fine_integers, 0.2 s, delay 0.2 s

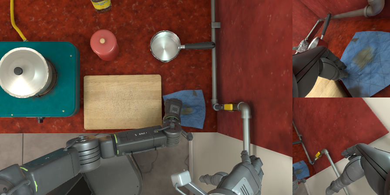R 513 54 1197, 0 0 -100, 100 0 0, 81, tips 13 -10 103, 18 89 104, 3 90 105, -11 90 102, -24 88 86. L 535 179 673, -4 4 -100, -70 -71 0, 0, tips 12 -31 106, 17 -44 106, 4 -43 106, -11 -38 103, -24 -40 92. Camera 424 236 1700, 3 3 -100, 88 -47 1
51331,5392,119731,-22208,-22212,36,8060,1252,-1034,10329,1776,8898,10428,330,8962,10528,-1056,8989,10218,-2366,8784,8576,53537,17906,67295,-28856,11837,831,12,1236,-3102,10558,1739,-4412,10607,382,-4337,10595,-1076,-3838,10261,-2352,-3985,9209

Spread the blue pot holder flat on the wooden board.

51356,5396,119705,-22205,-22215,27,8060,1252,-1034,10329,1776,8898,10428,330,8961,10529,-1056,8989,10218,-2366,8784,8577,53177,18043,68373,-28788,11823,1580,0,1545,-5808,9380,1628,-2946,9974,385,-3592,10226,-1073,-3914,10257,-2343,-3981,9209
